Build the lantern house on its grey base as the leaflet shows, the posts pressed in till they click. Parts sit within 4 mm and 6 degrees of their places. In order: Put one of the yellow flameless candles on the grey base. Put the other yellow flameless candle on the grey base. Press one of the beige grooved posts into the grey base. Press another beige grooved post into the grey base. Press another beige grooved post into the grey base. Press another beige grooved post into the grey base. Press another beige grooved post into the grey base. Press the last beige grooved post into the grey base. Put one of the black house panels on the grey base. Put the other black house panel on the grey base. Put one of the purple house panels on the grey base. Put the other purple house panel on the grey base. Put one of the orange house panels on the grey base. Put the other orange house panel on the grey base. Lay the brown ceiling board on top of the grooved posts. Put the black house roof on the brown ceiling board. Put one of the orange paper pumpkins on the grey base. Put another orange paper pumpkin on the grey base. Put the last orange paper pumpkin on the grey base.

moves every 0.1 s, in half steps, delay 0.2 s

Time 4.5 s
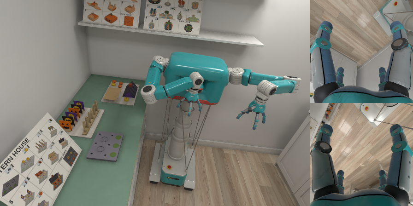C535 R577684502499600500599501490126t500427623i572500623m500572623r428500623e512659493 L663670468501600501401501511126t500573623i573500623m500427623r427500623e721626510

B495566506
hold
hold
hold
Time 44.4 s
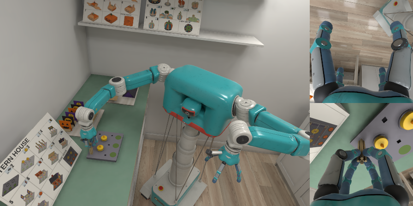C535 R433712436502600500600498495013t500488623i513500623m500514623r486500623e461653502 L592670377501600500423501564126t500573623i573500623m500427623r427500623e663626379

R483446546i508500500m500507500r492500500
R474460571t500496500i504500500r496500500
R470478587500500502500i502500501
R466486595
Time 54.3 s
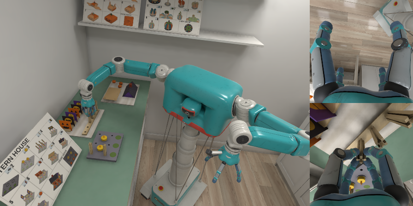C535 R413711501500600500600500495014t500487623i513500624m500514623r487500624e453645560 L592670377501600500423501564126t500573623i573500623m500427623r427500623e663626379

Rt500501499i497500498m500498499r503500498
R500496500t500512493i480500488m500482489r519500488
R500484500t500523483i467500473m500468474r533500473
R504468498t500529476i460500461m500462463r539500461
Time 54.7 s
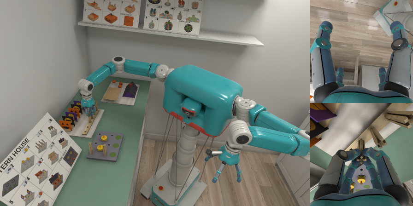C535 R413711501500600500600500494010t500489623i511500624m500512623r489500624e453645560 L592670377501600500423501564126t500573623i573500623m500427623r427500623e663626379

R514456490m500463465r538500463
R523452477i462500462
R543460455t500527478m500464466
R558474435
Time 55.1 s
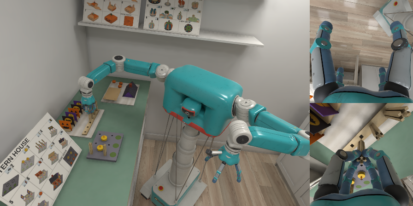C535 R416703498500600500600500494007t500490622i510500623m500511622r490500622e453642560 L592670377501600500423501564126t500573623i573500623m500427623r427500623e663626379

R564482426e491500460
R566482426
R568482428
R568482428500500498500
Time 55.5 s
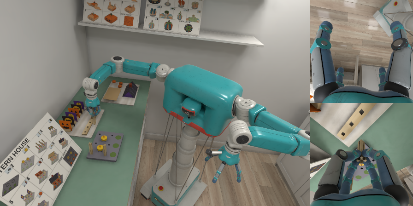C535 R429699483500600500600500494007t500490622i510500623m500511622r490500622e452642552 L592670377501600500423501564126t500573623i573500623m500427623r427500623e663626379

R566482428
R566482426
R566484426
R564494430500498500500
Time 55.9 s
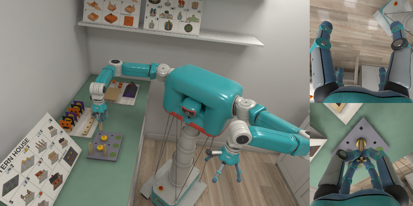C535 R443696467500600500600500495007t500490622i510500623m500511622r490500622e451644539 L592670377501600500423501564126t500573623i573500623m500427623r427500623e663626379

R551524445
R533550465
R516554486
R506542496
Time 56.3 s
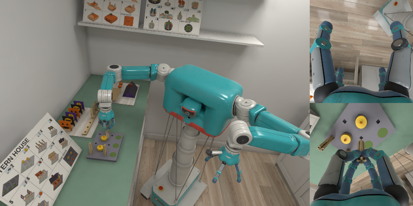C535 R454700455500600500600500495007t500490622i510500623m500511622r490500622e452648528 L592670377501600500423501564126t500573623i573500623m500427623r427500623e663626379

R500520500
hold
hold
hold
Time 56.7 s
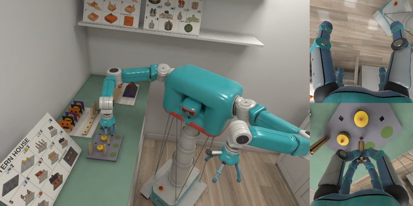C535 R454706454500600500600500495007t500490622i510500623m500511622r490500622e452651527 L592670377501600500423501564126t500573623i573500623m500427623r427500623e663626379

R502508502502502500500
R500520502504502500500
R500520502
R500514500
R502510500
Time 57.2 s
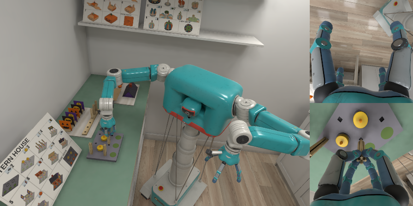C535 R454709455500600502600500494007t500490622i510500623m500511622r490500622e453653526 L592670377501600500423501564126t500573623i573500623m500427623r427500623e663626379

R502510500
R502512502
R500514502
R500520502
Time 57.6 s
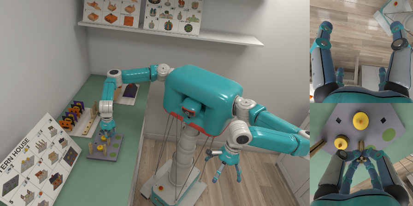C535 R454712455500600502600500495007t500490622i510500623m500511622r490500622e453654526 L592670377501600500423501564126t500573623i573500623m500427623r427500623e663626379

R500524504
R500524504502500500500
hold
hold
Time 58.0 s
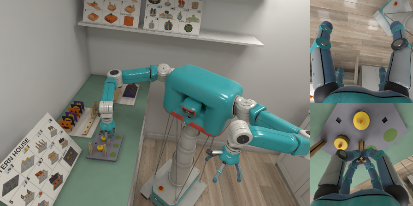C535 R454713454500600501600500495007t500490622i510500622m500510622r490500622e453654526 L592670377501600500423501564126t500573623i573500623m500427623r427500623e663626379

R502514504t500515491i477500485m500478486r523500485
R502506504t500501500i499500500m500499500r501500500
R500504504t500499500i501500500m500501500r499500500
R500502504t500498500i502500500m500502500r498500500
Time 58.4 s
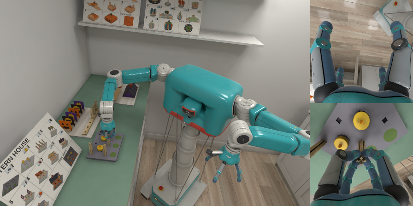C535 R454713454499600501600501495008t500490622i511500623m500511622r490500622e453654526 L592670377501600500423501564126t500573623i573500623m500427623r427500623e663626379

R502484502t500497499i502500499m500503499r497500499
R498462506t500492500i508500500m500508500r492500500
R487448522t500490500i510500500m500510501r490500500
R473448545m500507501
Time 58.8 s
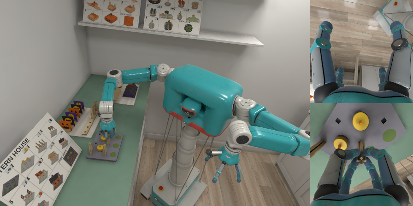C535 R454711455500600502600500495014t500486622i513500623m500514622r486500622e452652526 L592670377501600500423501564126t500573623i573500623m500427623r427500623e663626379

R456462565r496500500
R446480579498500500500
R442488585
R442488585
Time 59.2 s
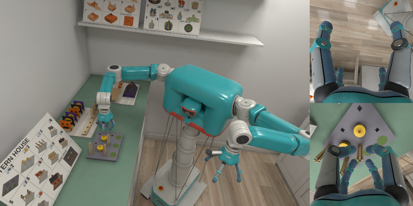C535 R447702465500600502600500494031t500477623i522500623m500522623r478500623e451647539 L592670377501600500423501564126t500573623i573500623m500427623r427500623e663626379

R444488585
R442488585
R442486585
R442488585
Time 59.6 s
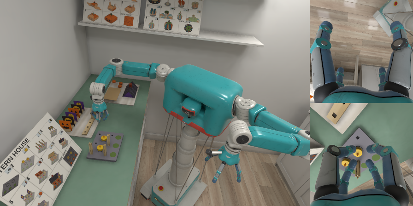C535 R434700483500600501600500494032t500477623i523500623m500522623r478500623e452642555 L592670377501600500423501564126t500573623i573500623m500427623r427500623e663626379

R444488583498500500500
R444490581
R448500577
R458514565
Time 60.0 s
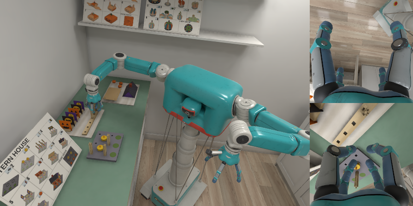C535 R421698501500600500600500494032t500477623i523500623m500522623r478500623e456637566 L592670377501600500423501564126t500573623i573500623m500427623r427500623e663626379

R475526537
R492532514
R500522502
R502506500
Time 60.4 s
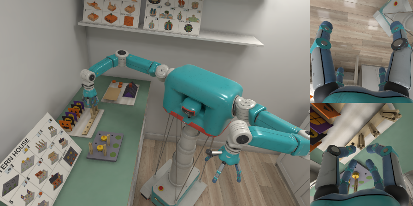C535 R414702512500600500600500494032t500477623i523500623m500522623r478500623e457638569 L592670377501600500423501564126t500573623i573500623m500427623r427500623e663626379

hold
hold
hold
R502512500t500503500i496500500m500497500r503500500
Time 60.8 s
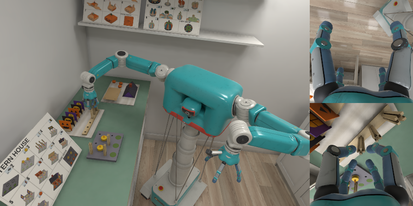C535 R414704512500600500600500494032t500477623i523500623m500522623r478500623e457638569 L592670377501600500423501564126t500573623i573500623m500427623r427500623e663626379

R502526500t500504500i495500500m500496500r504500500
R500532502m500496500
R500526502t500504500i495500500m500496500r504500500
R502516502t500504500i495500500m500496500r504500500
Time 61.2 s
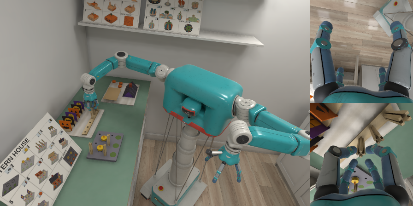C535 R414709512500600500600500494025t500480623i519500623m500519623r481500623e456640569 L592670377501600500423501564126t500573623i573500623m500427623r427500623e663626379

Ri495500500m500496500r504500500
Rt500504500i495500500m500495500r504500500
Rt500504500i495500500m500495500r504500500
Ri495500500m500495500r504500500
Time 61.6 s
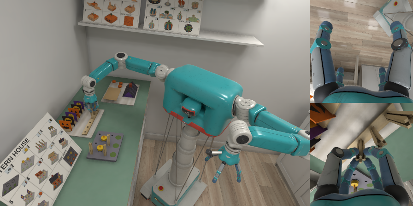C535 R414711512500600500600500494017t500485623i514500623m500515623r485500623e456641569 L592670377501600500423501564126t500573623i573500623m500427623r427500623e663626379

Rt500504501i494500500m500495500r505500500
Rt500504498i492500496m500492496r507500497
R500494500t500516490i476500483m500476484r523500484
R500484500t500525480i464500467m500465468r535500469
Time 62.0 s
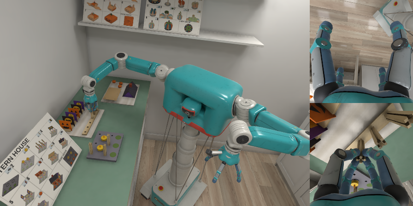C535 R414711512500600500600500494011t500487624i511500624m500512624r487500624e456641569 L592670377501600500423501564126t500573623i573500623m500427623r427500623e663626379

R502468498t500527478i462500462m500463463r537500464
R510456482m500463464r536500466
R517454460t500525480
R524468431e487500460
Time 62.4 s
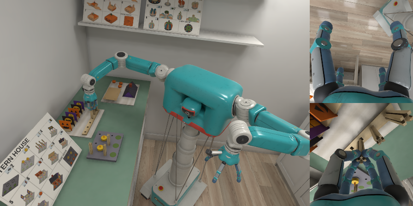C535 R415706511500600500600500494007t500490621i510500623m500510622r489500622e456639569 L592670377501600500423501564126t500573623i573500623m500427623r427500623e663626379

R532484411
R538492401
R538490401
R538490403
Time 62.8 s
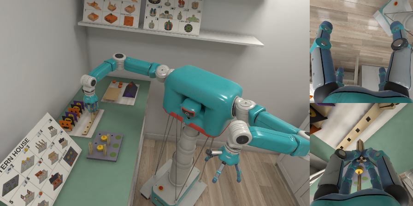C535 R421701493500600500600500494007t500490621i510500623m500510622r489500622e453641558 L592670377501600500423501564126t500573623i573500623m500427623r427500623e663627379

R536492401 L502498502
R536492399
R536494403
R534502413498498500500
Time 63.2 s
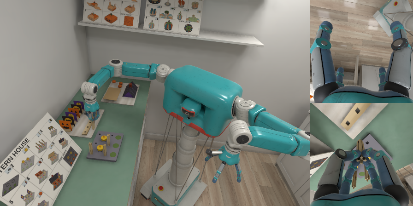C535 R429700471500600500600500494007t500490621i510500623m500510622r489500622e451645540 L592670377501600500423501564126t500573623i573500623m500427623r427500623e663627379

R530514425
R517528456
R506534486r535500468
R502522502
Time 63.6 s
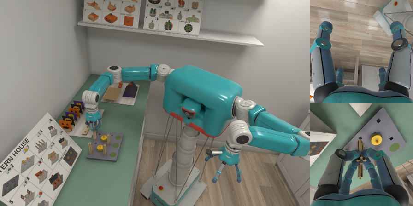C535 R434703456500600500600500495007t500490621i510500623m500510622r489500622e452649526 L592670377501600500423501564126t500573623i573500623m500427623r427500623e663627379

hold
hold
hold
R498504502504500498500
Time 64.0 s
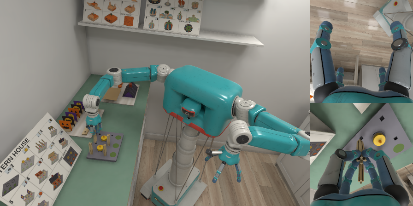C535 R435707456500600500600500495007t500490621i510500623m500510622r489500622e452650526 L592670377501600500423501564126t500573623i573500623m500427623r427500623e663627379

R498510502508500494500
R500514500506500494500
R500516502504500498500
R500514504
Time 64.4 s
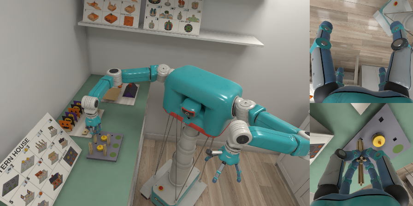C535 R434709456503600503600497495007t500490621i510500623m500510622r489500622e453651523 L592670377501600500423501564126t500573623i573500623m500427623r427500623e663627379

R502512502
R502514500
R500518500
R500520502
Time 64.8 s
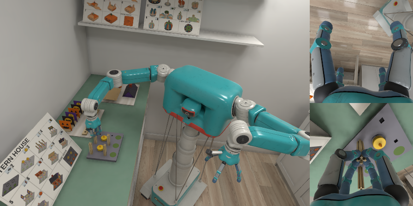C535 R434712456503600504600497495007t500490621i510500623m500510622r489500622e453653523 L592670377501600500423501564126t500573623i573500623m500427623r427500623e663627379

R500526504
R500524502
R500524502502500498500
hold
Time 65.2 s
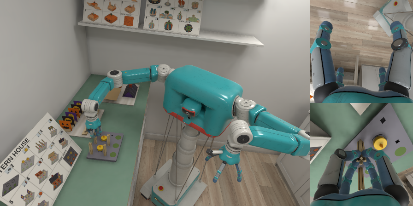C535 R434713456503600503600498495007t500490621i510500622m500510622r490500621e453653523 L592670377501600500423501564126t500573623i573500623m500427623r427500623e663627379

hold
R500514502t500514492i477500485m500478486r521500487
R500506502t500500501i499500500m500499500r501500500
R500504502t500499500i501500500m500501500r499500500
R500502502t500498500i502500500m500502500r498500500
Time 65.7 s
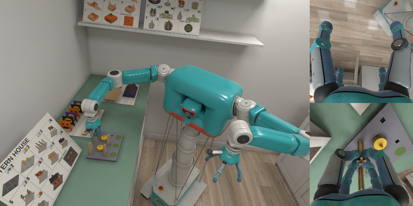C535 R434713456503600504600497495008t500489621i510500623m500510622r489500622e453653523 L592670377501600500423501564126t500573623i573500623m500427623r427500623e663627379

R500484502t500497499i503500499m500503499r497500499
R500458504t500491500i510500499m500509499r492500500
R496430516t500491501i510500500m500511500r491500501
R493420534t500494501m500508500
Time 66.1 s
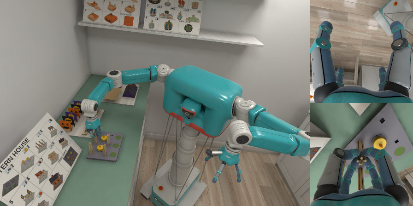C535 R434711456504600504600497495015t500486622i513500623m500514622r486500622e453651523 L592670377501600500423501564126t500573623i573500623m500427623r427500623e663627379

R484440564498500502500m500504501r496500501
R476472591t500499501
R471490605498500502500
R473494605
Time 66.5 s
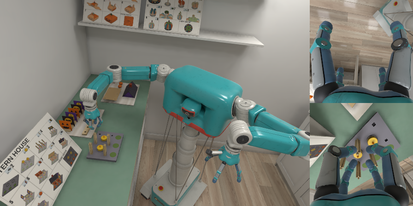C535 R431698466503600504600498495031t500478623i522500623m500523623r478500623e451645536 L592670377501600500423501564126t500573623i573500623m500427623r427500623e663627379

R473496605
R472496603498500500500
R470496603498502502500
R472496603498502502500
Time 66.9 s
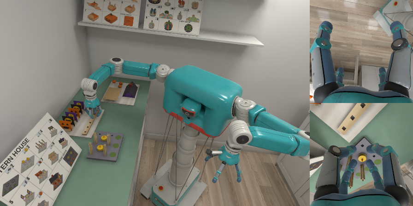C535 R425697488502600502600498495032t500478623i523500623m500523623r478500623e453641556 L592670377501600500423501564126t500573623i573500623m500427623r427500623e663627379

R472496603
R472498603498500502500
R474508597
R478518581
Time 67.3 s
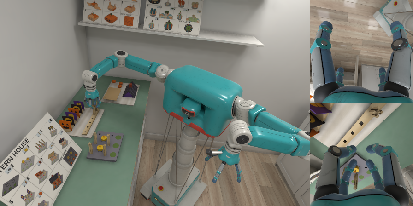C535 R419697510501600501600499494032t500478623i523500623m500523623r478500623e458634572 L592670377501600500423501564126t500573623i573500623m500427623r427500623e663627379

R487530548
R494536518
R500524502
hold
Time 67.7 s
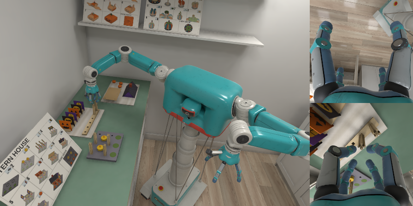C535 R415702524500600500600500494032t500478623i523500623m500523623r478500623e461632577 L592670377501600500423501564126t500573623i573500623m500427623r427500623e663627379

hold
hold
R502512500t500505500i496500500m500496500r504500500
R502526500t500506500i495500500m500495500
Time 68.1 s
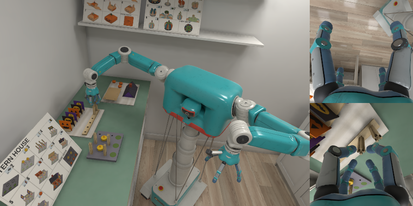C535 R415704524500600500600500494032t500478623i523500623m500523623r478500623e461633577 L592670377501600500423501564126t500573623i573500623m500427623r427500623e663627379

R502532502t500506500i495500500r504500500
R500526502t500506500i495500500m500495500r505500500
R500516500t500506500i495500500m500495500
Rt500506500i495500500m500495500r505500500
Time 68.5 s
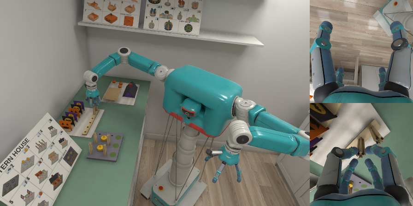C535 R415710524500600500600500494022t500484623i518500623m500519623r481500623e460635576 L592670377501600500423501564126t500573623i573500623m500427623r427500623e663627379

Rt500506500i495500500m500495500r505500500
Rt500506500i495500500m500495500r505500500
Rt500501499i494500500m500499500r505500500
Rt500502499i498500499m500497499r502500500
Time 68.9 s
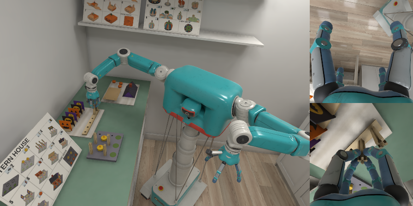C535 R415711524500600500600500494011t500490624i513500624m500515624r487500623e460636576 L592670377501600500423501564126t500573623i573500623m500427623r427500623e663627379

Rt500514492i482500489m500480489r517500490
R502496502t500525482i468500474m500466474r531500475
R502482502t500531474i461500462m500459461r538500462
R504466498i462500463m500460462r537500464
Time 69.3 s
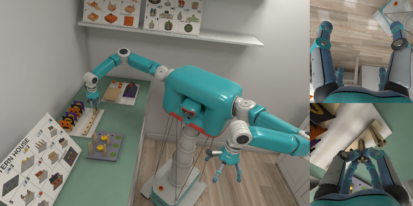C535 R415711524500600500600500494009t500492624i511500623m500513624r489500623e460636576 L592670377501600500423501564126t500573623i573500623m500427623r427500623e663627379

R516456482
R533456461t500529476i463500464
R551468439r536500465
R564484424e487506478
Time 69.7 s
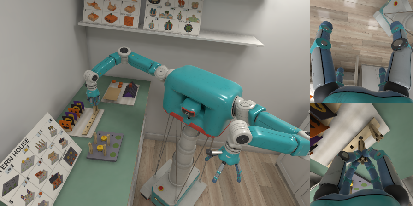C535 R417705521500600500600500494007t500493623i510500623m500513623r490500622e461633576 L592670377501600500423501564126t500573623i573500623m500427623r427500623e663627379

R570492416e481510464
R570492414e479518458
R572492416
R572490418
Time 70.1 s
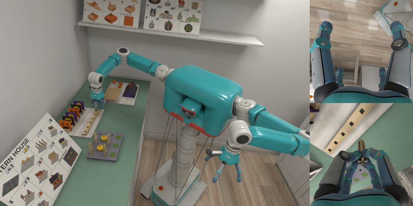C535 R431701505500600501600500494007t500493623i510500622m500513623r490500622e457635569 L592670377501600500423501564126t500573623i573500623m500427623r427500623e663626379

R570490416498498500500
R570494416
R566502422
R556514435
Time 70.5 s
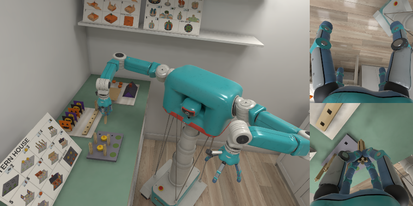C535 R446700486500600500600500495007t500493623i510500622m500513623r490500622e453641556 L592670377501600500423501564126t500573623i573500623m500427623r427500623e663626379

R535528461
R514534486
R502522500
R500506502
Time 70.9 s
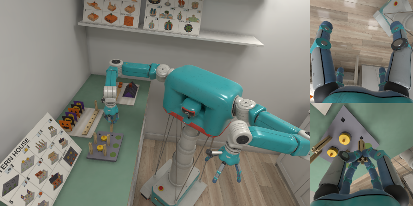C535 R455704475500600500600500495007t500493623i510500622m500513623r490500622e451647547 L592670377501600500423501564126t500573623i573500623m500427623r427500623e663626379

hold
R500498502
hold
hold
R500502500504500498500
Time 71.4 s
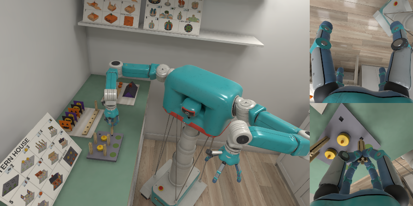C535 R455707475500600500600500495007t500493623i510500622m500513623r490500622e451648547 L592670377501600500423501564126t500573623i573500623m500427623r427500623e663626379

R498508496508500498500
R498512496508500498500
R500514500
R502514502
R502514502
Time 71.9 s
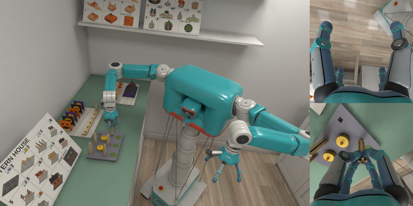C535 R455709474501600505600499495007t500493623i510500622m500513623r490500622e451649544 L592670377501600500423501564126t500573623i573500623m500427623r427500623e663626379

R500514500
R500516500
R500516500
R502522502
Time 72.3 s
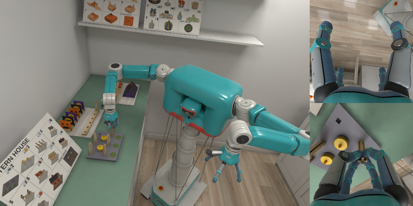C535 R455712474501600504600499495007t500493623i510500622m500513623r490500622e451651544 L592670377501600500423501564126t500573623i573500623m500427623r427500623e663626379

hold
R500520502
hold
hold
R502524504
